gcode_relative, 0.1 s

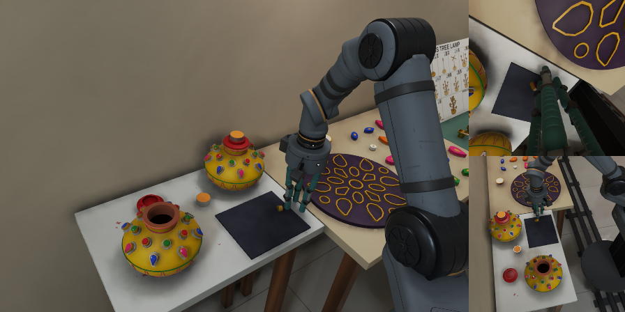R 513 -206 784, 0 -1 -100, -29 -96 0, 30. Base. Camera 69 353 1426, 64 -49 -59, -56 -82 7

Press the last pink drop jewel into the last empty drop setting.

G91 G1 X0.6 Y1.4 Z-0.4
